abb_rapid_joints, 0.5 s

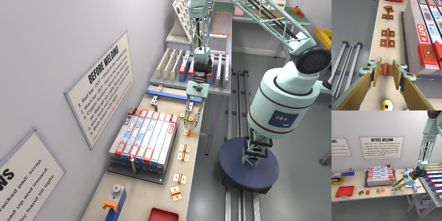R joints 87 53 138 108 45 -16, 283 -512 64, 67 -4 -74, -7 -100 0, 32. Torso joints 224. Camera 1043 -472 904, -70 -17 -70, -24 97 0
MoveAbsJ [87.0,53.4,138.1,108.4,44.9,-16.0], vmax, fine, tool0;
g_MoveTo 32.1;
Set_torso [224.0];

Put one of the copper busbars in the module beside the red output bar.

MoveAbsJ [86.2,54.0,137.9,109.9,44.5,-16.8], vmax, fine, tool0;
